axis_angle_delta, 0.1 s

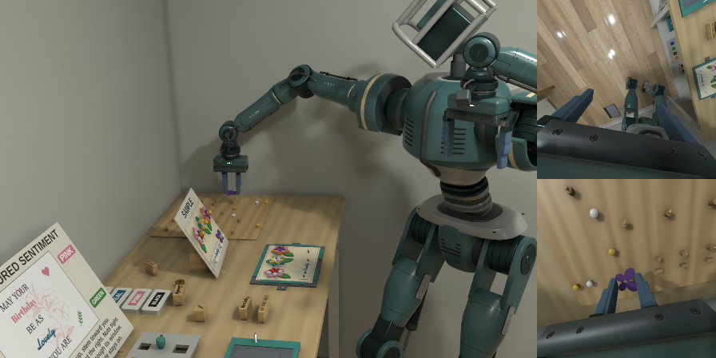R 210 -737 59, 0 -2 -100, 65 -76 1, 30. L 319 239 408, 0 0 -100, 0 -100 0, 110. Base. Camera 1398 903 790, -60 -73 -33, -76 65 -4

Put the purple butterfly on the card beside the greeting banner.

right position: 0.7 4.3 1.4; rotation: 0.28 0.01 -0.96 0.4; gripper: 2.7
left position: 0.0 0.0 0.0
base: 0.0 0.0 0.0
